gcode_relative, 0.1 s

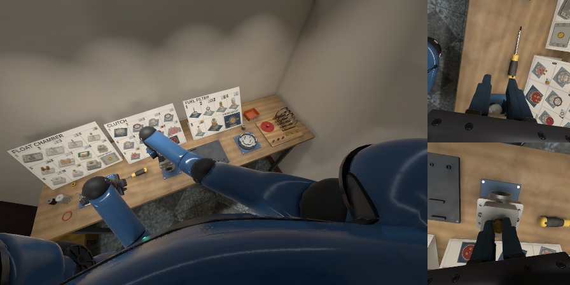R 521 192 180, 0 0 -100, -48 88 0, 16. L 380 379 224, 33 17 -93, 91 21 36, 26. Base. Camera 99 -13 914, 53 -11 -84, -21 -98 0

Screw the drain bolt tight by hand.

T1 G91 G1 X0.0 Y0.0 Z0.0 A0.0 B0.1 C-11.5 S0.0
